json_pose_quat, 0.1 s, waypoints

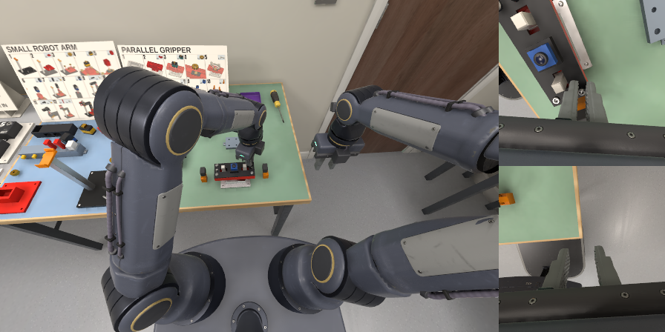R 337 -249 172, 0 0 -100, 0 -100 0, 32. L 428 -34 79, 0 0 -100, 88 -47 0, 9. Base. Head -4 58. Camera 41 -6 670, 53 -4 -85, -7 -100 0
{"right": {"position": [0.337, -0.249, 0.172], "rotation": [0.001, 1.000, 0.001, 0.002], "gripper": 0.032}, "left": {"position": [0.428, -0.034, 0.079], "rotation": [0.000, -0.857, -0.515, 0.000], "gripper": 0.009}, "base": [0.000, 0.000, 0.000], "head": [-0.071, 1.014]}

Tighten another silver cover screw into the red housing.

{"right": {"rotation": [0.000, 1.000, 0.001, -0.001]}, "left": {"position": [0.430, -0.036, 0.079], "rotation": [0.001, -0.945, -0.326, 0.001], "gripper": 0.006}, "head": [-0.078, 1.008]}
